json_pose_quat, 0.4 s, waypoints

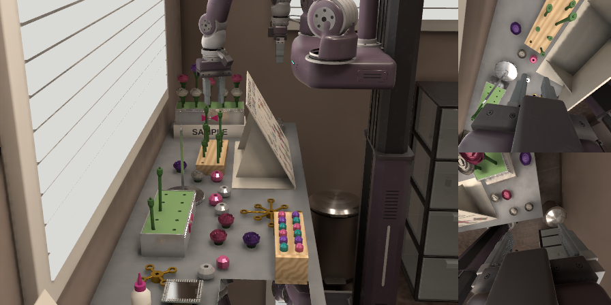R 173 -529 272, 0 0 -100, 0 -100 0, 94. L 379 13 254, -1 2 -100, -93 -36 0, 31. Base. Camera 236 1750 741, 5 -93 -35, -100 -6 0
{"right": {"position": [0.173, -0.529, 0.272], "rotation": [0.001, -1.000, 0.000, 0.001], "gripper": 0.094}, "left": {"position": [0.379, 0.013, 0.254], "rotation": [0.006, -0.825, 0.565, 0.008], "gripper": 0.031}, "base": [0.000, 0.000, 0.000]}

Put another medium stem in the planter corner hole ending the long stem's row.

{"left": {"position": [0.370, -0.019, 0.191], "rotation": [0.000, -0.794, 0.608, 0.004]}}
